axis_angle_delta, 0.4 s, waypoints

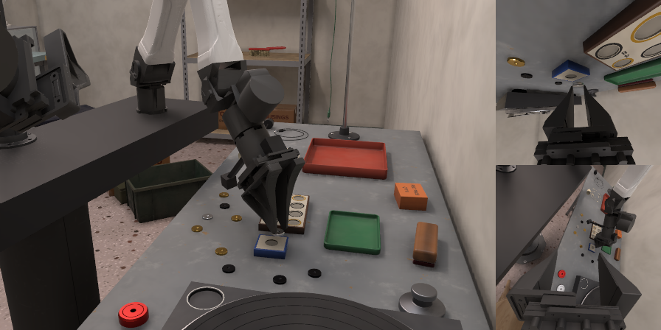R 260 -183 286, 3 78 -63, 83 33 45, 75. L 452 52 43, 62 -37 -69, 51 86 0, 19. Camera 670 -591 393, -36 87 -34, 92 39 0

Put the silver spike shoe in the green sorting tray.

right position: 0.0 0.0 0.0
left position: 6.3 4.0 1.9; rotation: -0.11 -0.15 0.98 6.4; gripper: 1.8
